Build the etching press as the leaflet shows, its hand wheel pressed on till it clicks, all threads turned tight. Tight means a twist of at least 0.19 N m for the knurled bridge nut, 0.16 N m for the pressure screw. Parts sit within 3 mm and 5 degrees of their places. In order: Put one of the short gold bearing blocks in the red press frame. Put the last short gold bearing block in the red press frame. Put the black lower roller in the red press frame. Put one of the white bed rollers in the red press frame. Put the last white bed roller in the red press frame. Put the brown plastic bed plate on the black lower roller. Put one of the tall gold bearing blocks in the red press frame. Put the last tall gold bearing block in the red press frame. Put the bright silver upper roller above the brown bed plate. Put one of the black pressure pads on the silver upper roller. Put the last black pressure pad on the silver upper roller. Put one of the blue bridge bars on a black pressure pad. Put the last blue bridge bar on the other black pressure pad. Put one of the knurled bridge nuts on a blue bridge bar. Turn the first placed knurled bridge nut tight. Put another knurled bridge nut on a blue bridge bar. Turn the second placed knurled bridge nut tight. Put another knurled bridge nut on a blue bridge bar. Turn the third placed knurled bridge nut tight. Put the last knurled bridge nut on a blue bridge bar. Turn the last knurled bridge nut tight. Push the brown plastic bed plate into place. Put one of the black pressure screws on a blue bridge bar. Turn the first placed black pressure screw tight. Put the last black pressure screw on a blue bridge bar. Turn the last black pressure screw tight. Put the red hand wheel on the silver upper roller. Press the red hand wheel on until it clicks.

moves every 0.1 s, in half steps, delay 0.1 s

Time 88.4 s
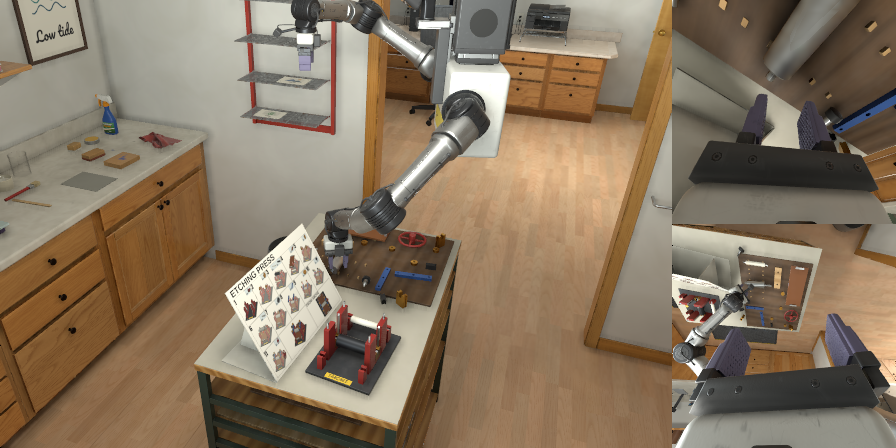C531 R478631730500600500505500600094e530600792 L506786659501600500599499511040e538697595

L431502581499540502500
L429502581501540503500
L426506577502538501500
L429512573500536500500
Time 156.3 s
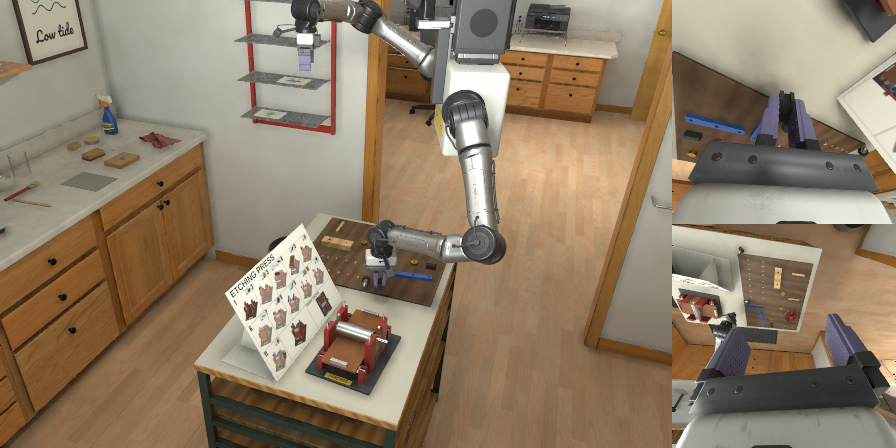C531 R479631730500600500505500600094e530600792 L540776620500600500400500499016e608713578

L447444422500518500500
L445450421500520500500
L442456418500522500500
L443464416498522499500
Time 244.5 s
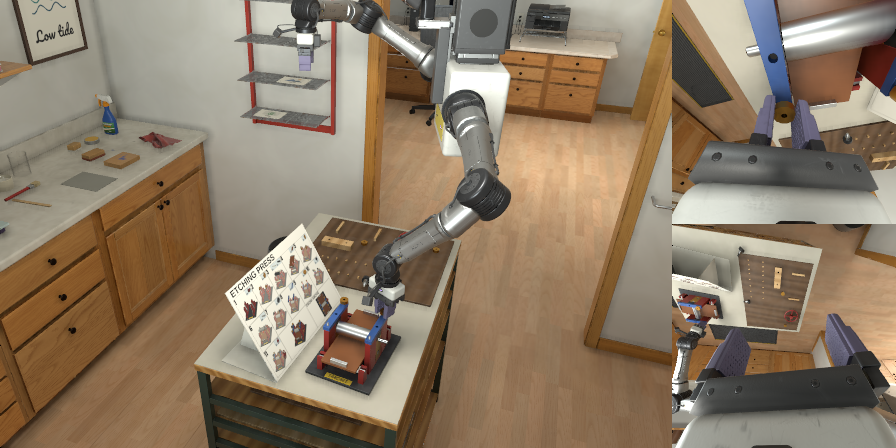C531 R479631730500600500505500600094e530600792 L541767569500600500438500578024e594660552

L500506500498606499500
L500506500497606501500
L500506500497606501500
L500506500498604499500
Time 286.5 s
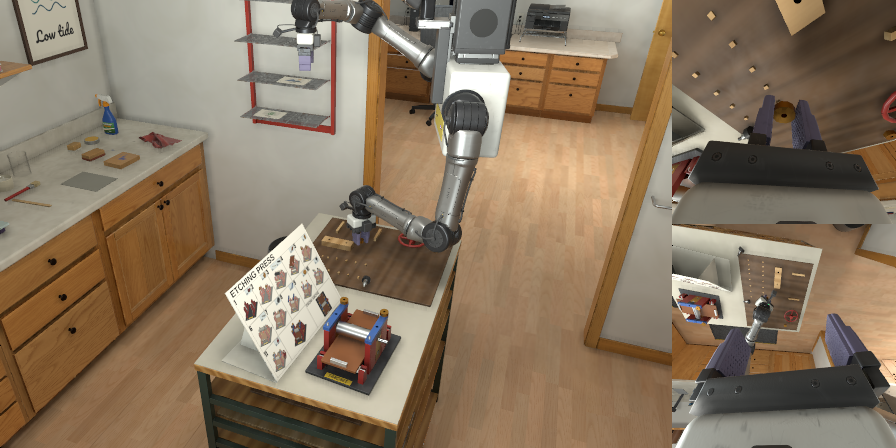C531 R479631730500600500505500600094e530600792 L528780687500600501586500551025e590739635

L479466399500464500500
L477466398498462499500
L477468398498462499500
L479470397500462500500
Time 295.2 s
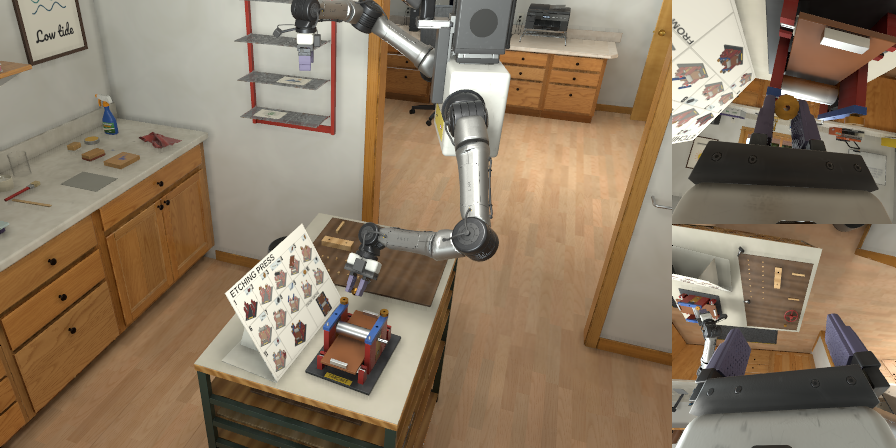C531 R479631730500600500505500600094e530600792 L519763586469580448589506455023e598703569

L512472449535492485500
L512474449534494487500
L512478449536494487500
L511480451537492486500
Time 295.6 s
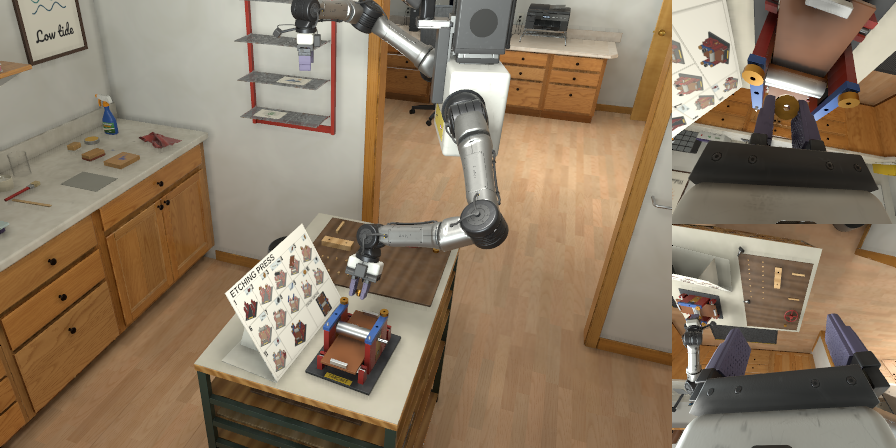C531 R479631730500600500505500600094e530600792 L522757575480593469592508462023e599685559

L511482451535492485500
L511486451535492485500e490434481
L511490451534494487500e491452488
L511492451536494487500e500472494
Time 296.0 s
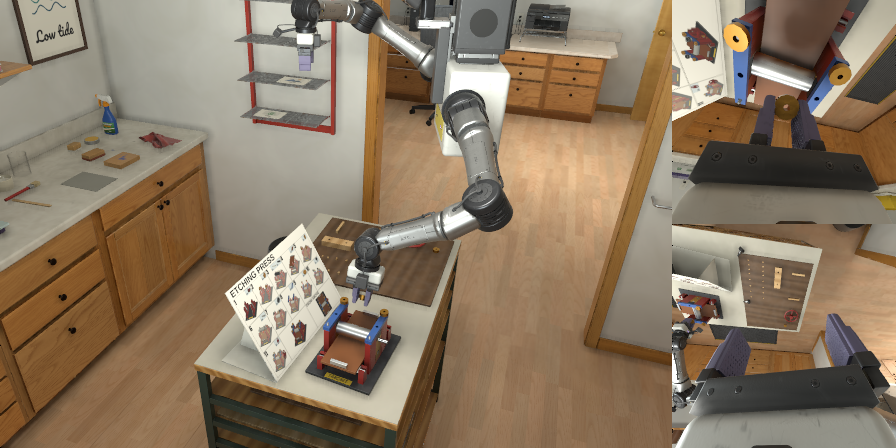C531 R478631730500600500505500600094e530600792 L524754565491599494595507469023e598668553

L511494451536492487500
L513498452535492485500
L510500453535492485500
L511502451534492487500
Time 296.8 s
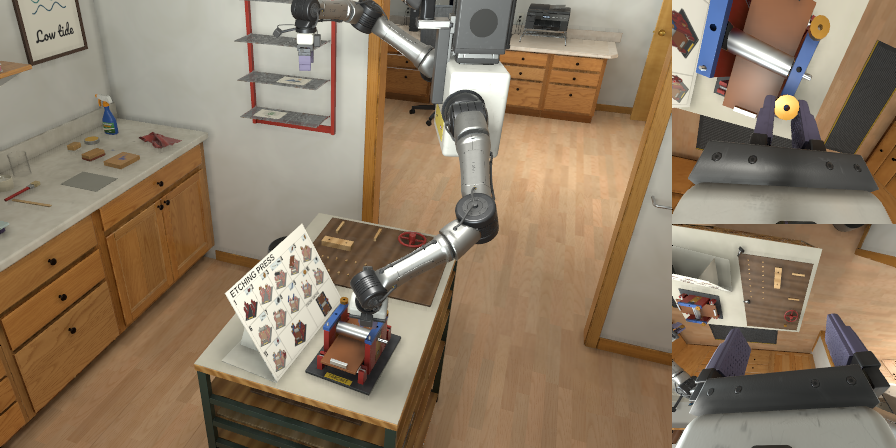C531 R478631730500600500505500600094e530600792 L529756544507590544598501482023e594680557

L503556491508500496500
L501538498
L501518498498500499500
L501508498
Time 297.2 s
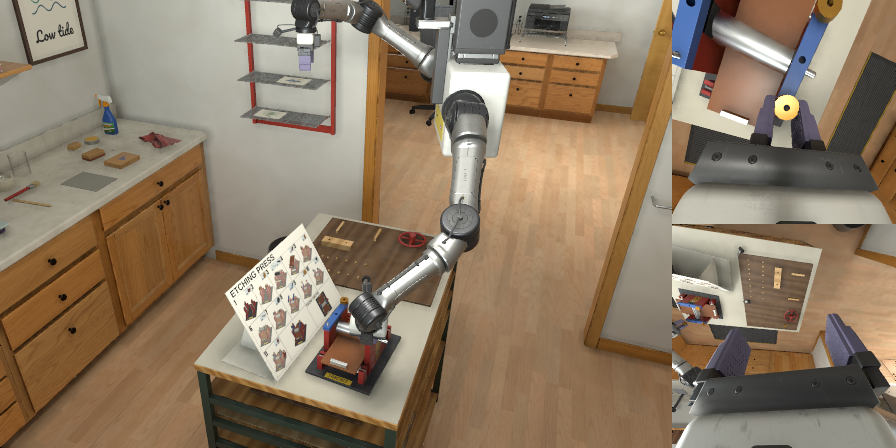C531 R479631730500600500505500600094e530600792 L529765542508586550599500483023e585690563

hold
hold
hold
Le496488494
Le491476488
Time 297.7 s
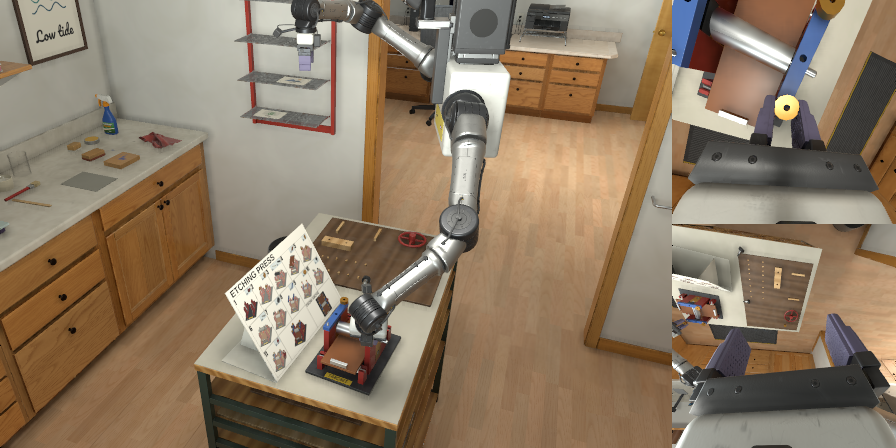C531 R479631730500600500505500600094e530600792 L529766542508587549599500483023e585691563

L498498499e490472488
Le490472488
Le489474490
Le488476492
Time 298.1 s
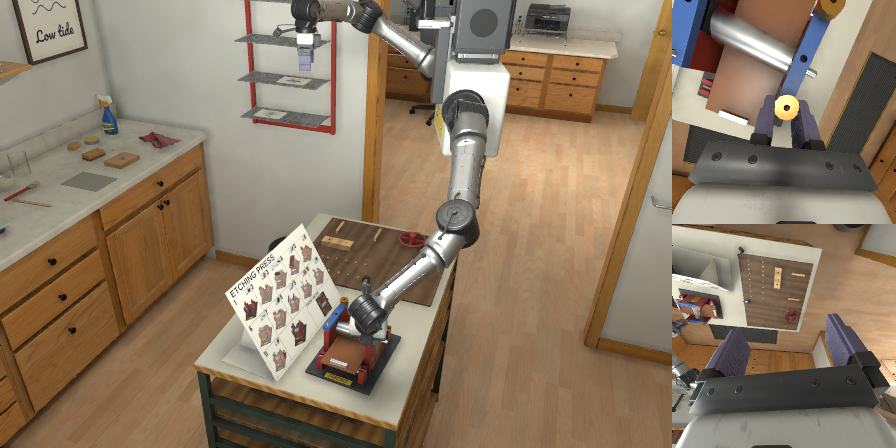C531 R478631731500600500505500600094e530600792 L529766542508587549599500483023e583686561

Le487478493
L500500500e487480493
Le487482493
Le487482495
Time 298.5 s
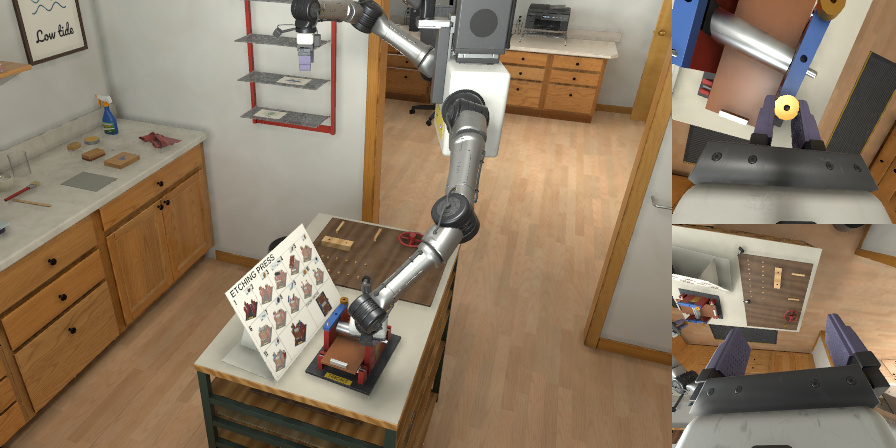C531 R479631730500600500505500600094e530600792 L529766542508587549599500483023e581681559

Le487482495
Le486484497
Le486484497
Le484482498
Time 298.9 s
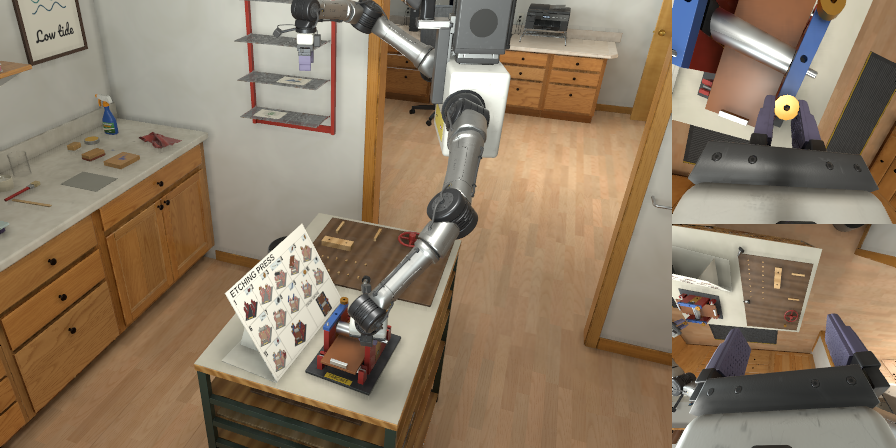C531 R479631730500600500505500600094e530600792 L529766542508587549599500483023e578677558

hold
Le487488500
Le485486499
Le484488498
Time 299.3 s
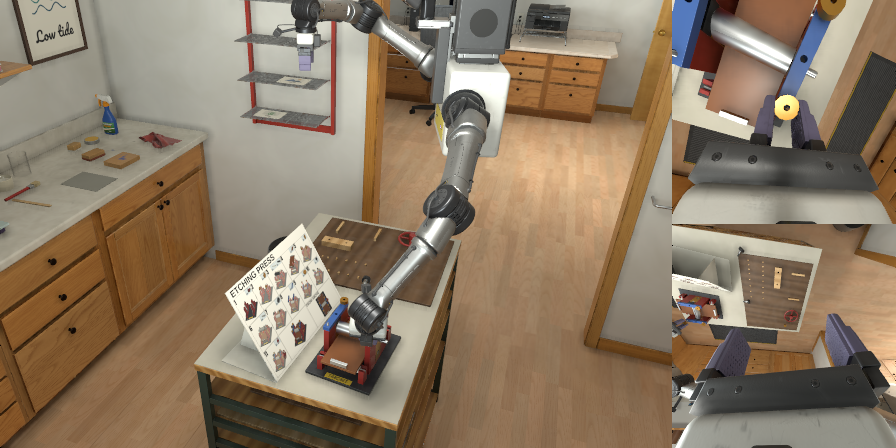C531 R479631730500600500505500600094e530600792 L529766542508587549599500483023e575674558

hold
hold
hold
L501502503500502500500
L501506504502504501500
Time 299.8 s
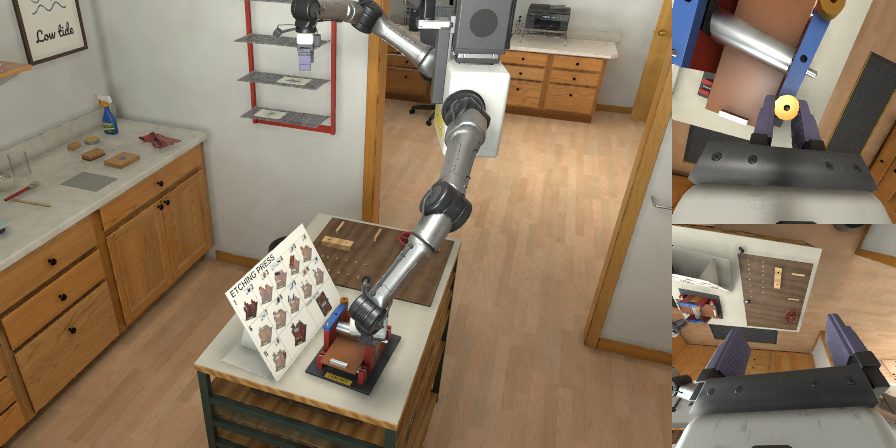C531 R479631730500600500505500600094e530600792 L529766542508587549599500483023e573673558

L501510503
L500510500
L500510500
L499510502
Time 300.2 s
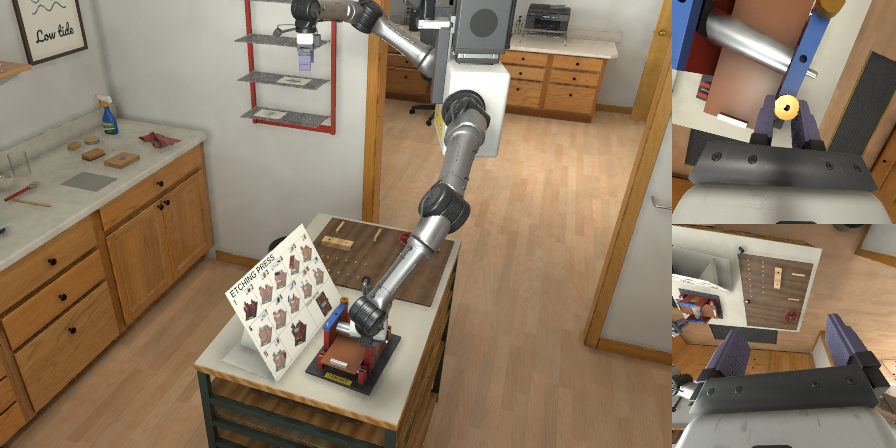C531 R479631730500600500505500600094e530600792 L529767542509586550598501482023e573674559

hold
L502502501
hold
hold
L502502501500500500510
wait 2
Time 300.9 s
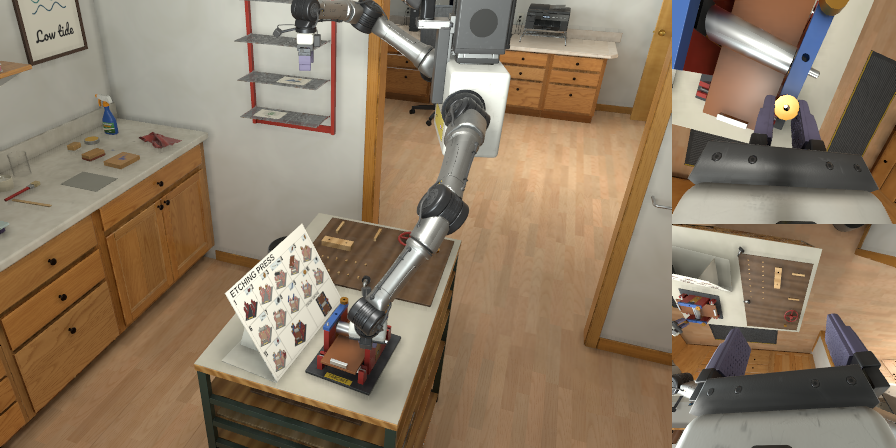C531 R478631730500600500505500600094e530600792 L529769542509586550598501482023e572675560

hold
hold
L500500500
L500500500496500501500e497488497
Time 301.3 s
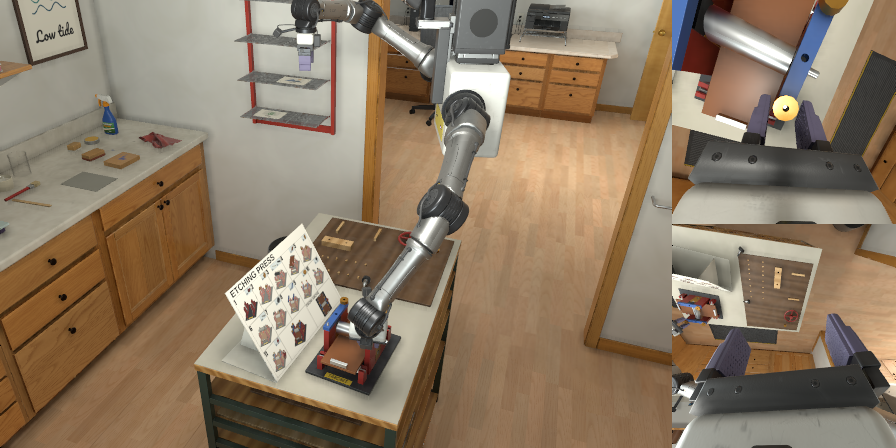C531 R478631730500600500505500600094e530600792 L529769543509586550598500482033e572675560

L500498500489500500500
L499494502482500504500
L501492503473500505500
L501492503466500505500
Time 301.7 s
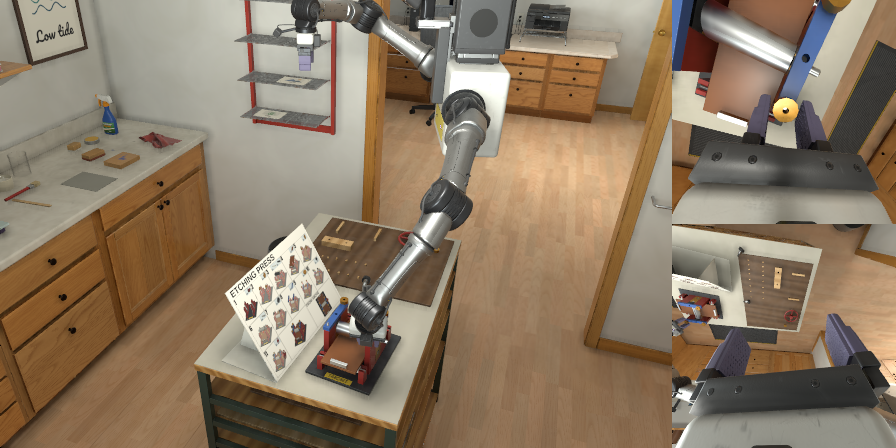C531 R478631730500600500505500600094e530600792 L530768543508591541598500482033e574671558

L499492504464500506500
L500492506463500508500
L501494504463500508500
L499496504470500506500
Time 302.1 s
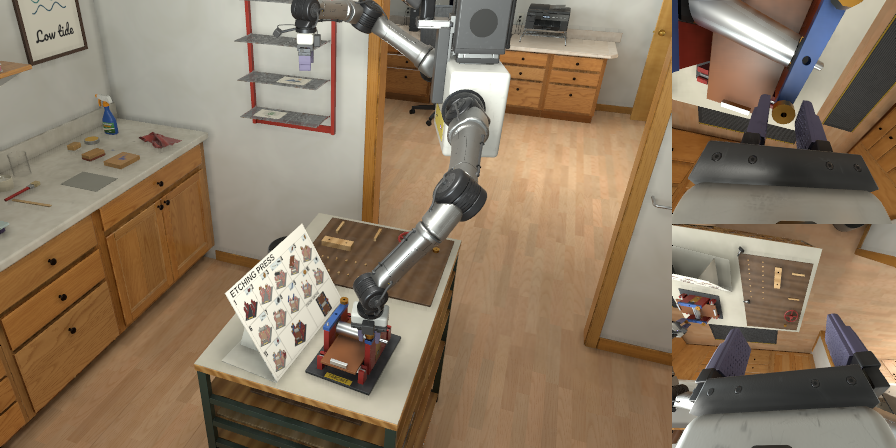C531 R479631730500600500505500600094e530600792 L530767544503599515598500482033e580662554

L499498504477500505500
L500498500487476502500
L500500500494438500500
L500500500498408499500
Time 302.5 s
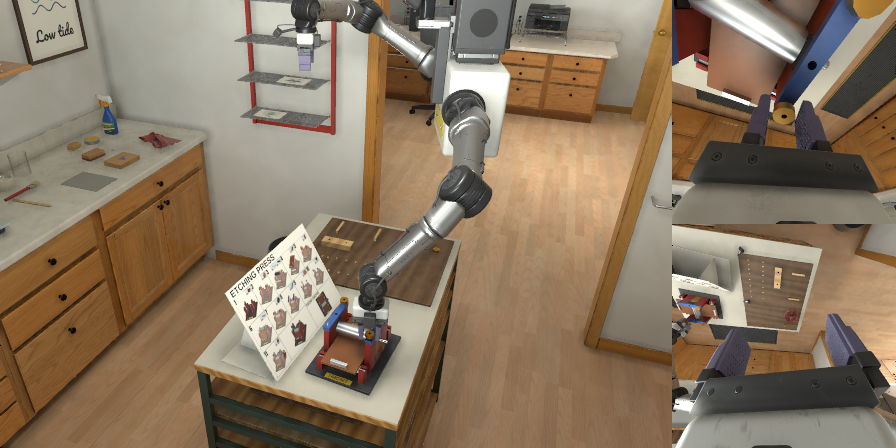C531 R479631730500600500505500600094e530600792 L530766544500600501600500494033e583659553

L502500501500398500500
L502500501502396501500
L500500500502396501500
L500500500500398500500
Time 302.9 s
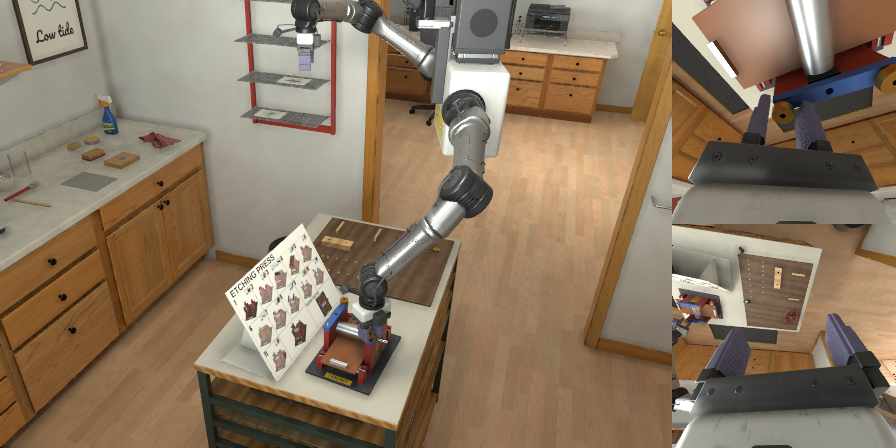C531 R479631730500600500505500600094e530600792 L530766544500600500578500563033e583659553

L500500500500398500500
L500500500502396501500
L500500500502396501500
L500500500501396498500
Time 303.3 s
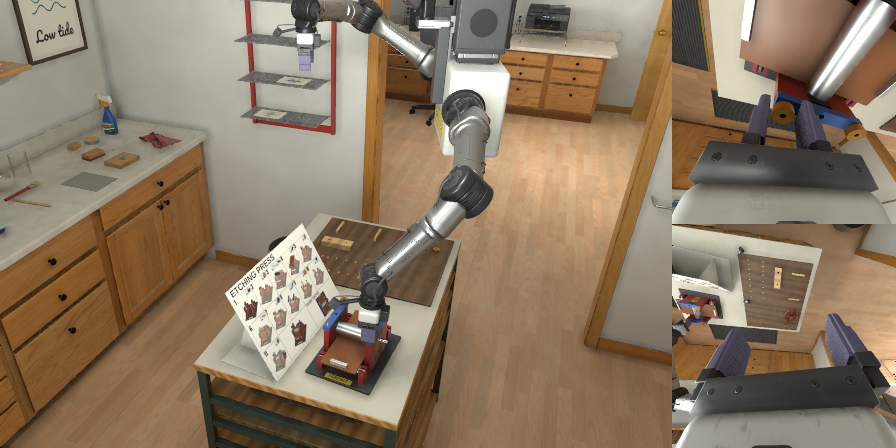C531 R479631730500600500505500600094e530600792 L530766544499600500513500599033e583659553

L500500500501398498500e494496500
L500500500500398500500
L498498499502398501500
L502500501502396501500
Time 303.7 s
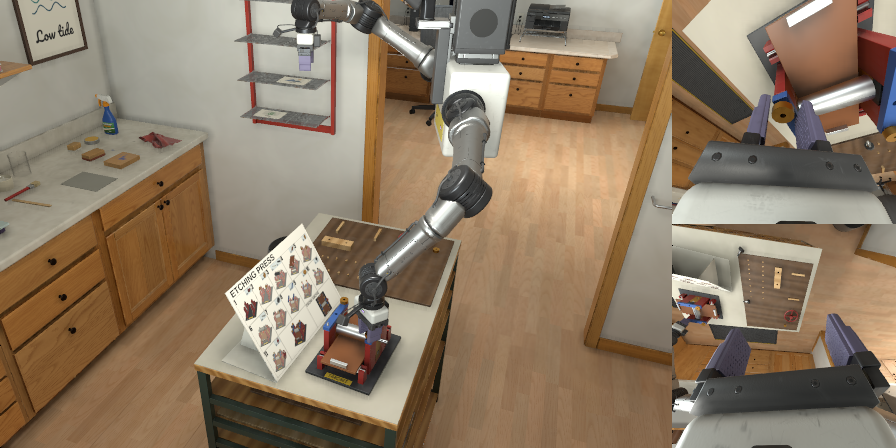C531 R478631730500600500505500600094e530600792 L530766544500600500442500582033e583659553

L500500500500396500500
L500500500500398500500
L500500500500398500500
L500500500500398500500
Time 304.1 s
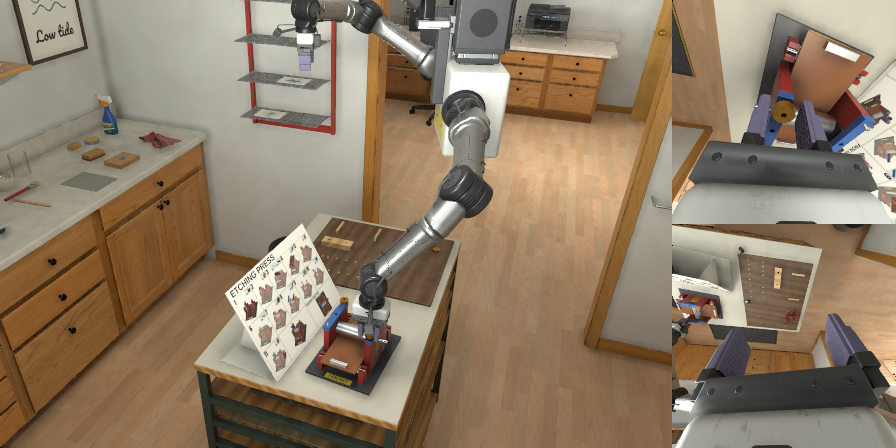C531 R478631730500600500505500600094e530600792 L530766544500600500402500519033e583659553

L500500500502398501500
L500500500502396501500
L501500498500396500500
L500500500500420500500
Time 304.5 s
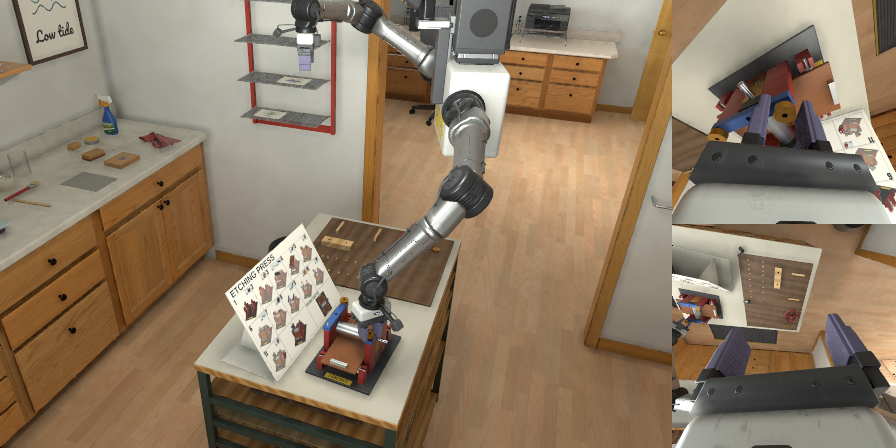C531 R479631730500600500505500600094e530600792 L530766544500600500415500447033e583659553

L500500500500460500500
hold
hold
L500500500500500500467
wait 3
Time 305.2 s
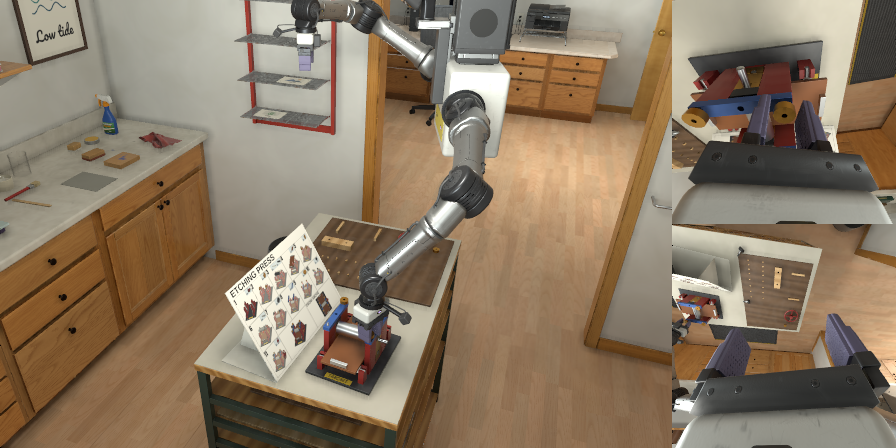C531 R478631730500600500505500600094e530600792 L530766544500600499433499426033e583659553

hold
hold
hold
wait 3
L500500500500546500500
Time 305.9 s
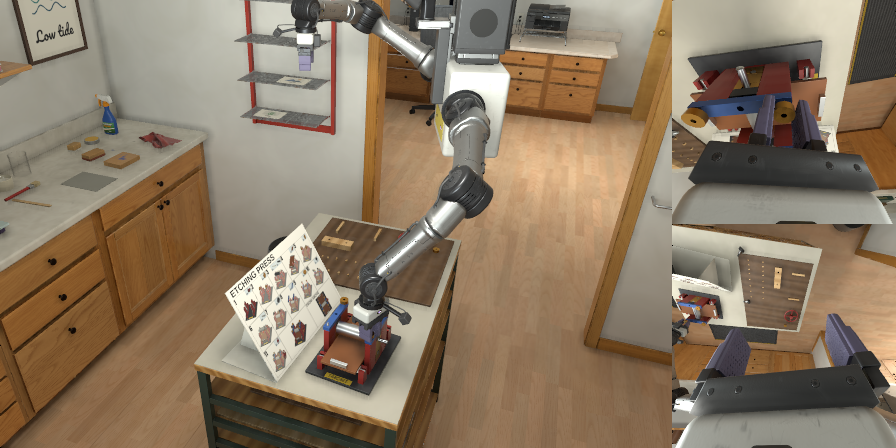C531 R478631730500600500505500600094e530600792 L530766544500600499433499426025e583659553

L500500500500592500500e496496501
L500500500500610500500
L500500500498610499500
L500500500498610499500
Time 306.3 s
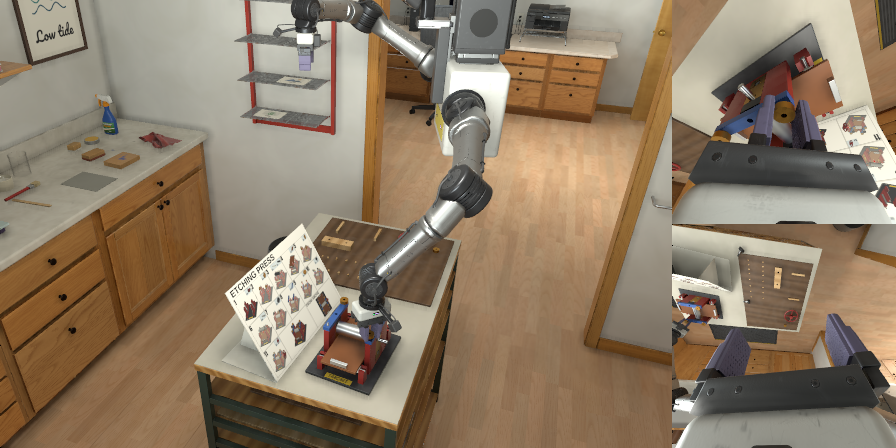C531 R479631730500600500505500600094e530600792 L530766544500600500405500469025e583659553

L500500500500612500500
L500500500500610500500
L499500502500612500500
L499500502500612500500
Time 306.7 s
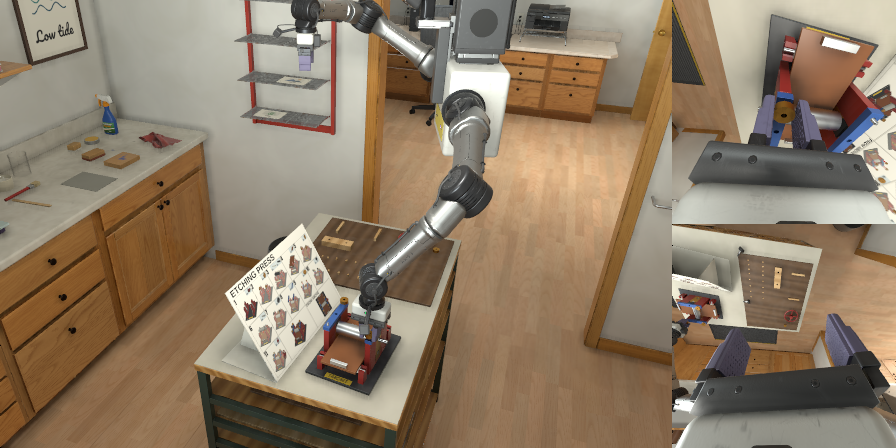C531 R478631730500600500505500600094e530600792 L530766544500600500412500548025e583659553

L499500502500612500500
L499500502499610502500
L499500502499612502500
L499500502498612499500e494498500
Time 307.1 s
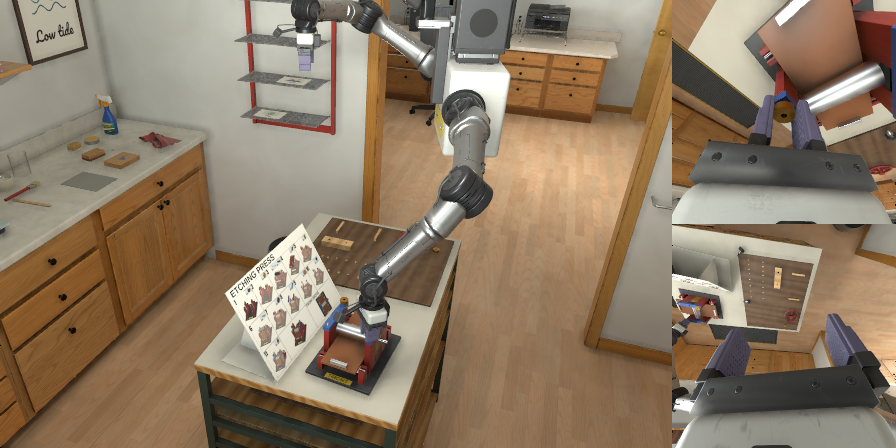C531 R478631730500600500505500600094e530600792 L530766544500600500475499597025e583659553

L499500502498610499500
L499500502500610500500
L499500502500612500500
L499500502500612500500
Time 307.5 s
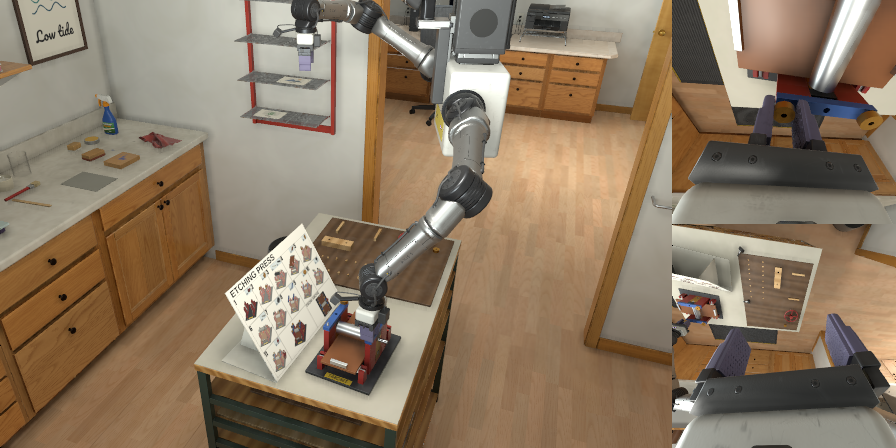C531 R479631730500600500505500600094e530600792 L530766544500600500553499585025e583659553

L499500502500612500500
L499502502499612502500
L501502503499610502500
L501502503500610500500
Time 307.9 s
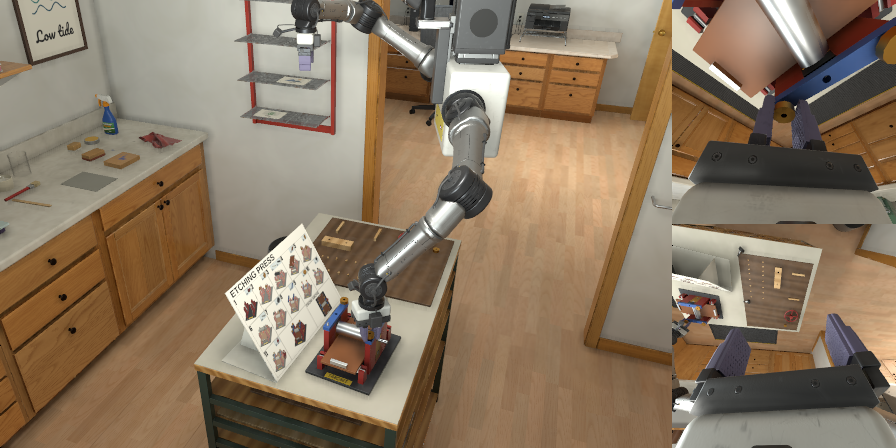C531 R479631730500600500505500600094e530600792 L530766544501600500598499519025e583659553

L501502503500612500500
L501502503500612500500
L501502503500612500500e496496501
L501502503500612500500
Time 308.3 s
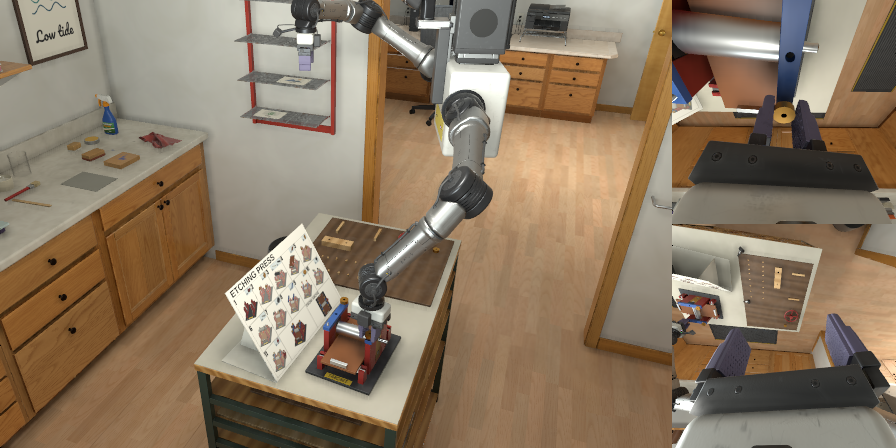C531 R478631730500600500505500600094e530600792 L530767544501600500581499442025e583660553

L501502503500604500510
L501502503500566500506
hold
hold
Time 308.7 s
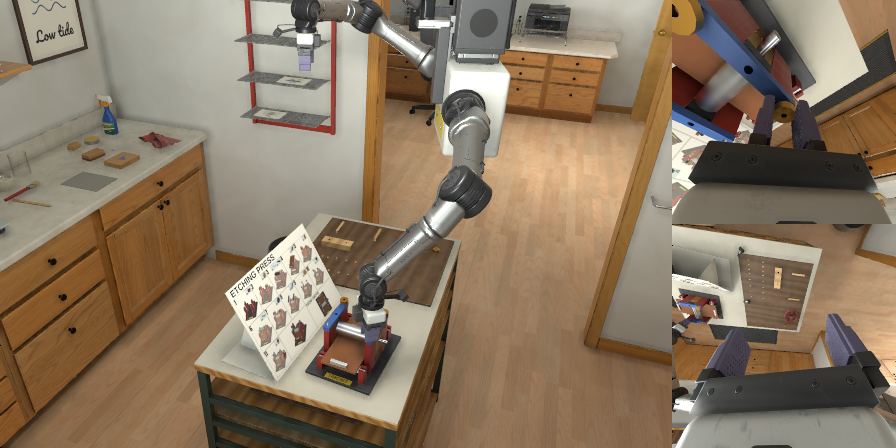C531 R478631730500600500505500600094e530600792 L530767544501600500526500403025e583659553

hold
hold
hold
hold
L499498497500456500500
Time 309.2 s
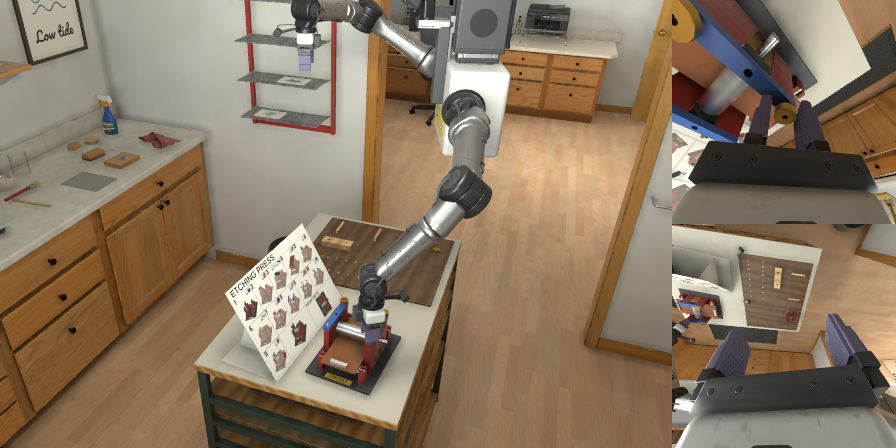C531 R479631731500600500505500600094e530600792 L530767544501600500525500403031e583659553

L501498498500414500500
L500500500500396500500
L500502500500394500500
L500500500500392500500
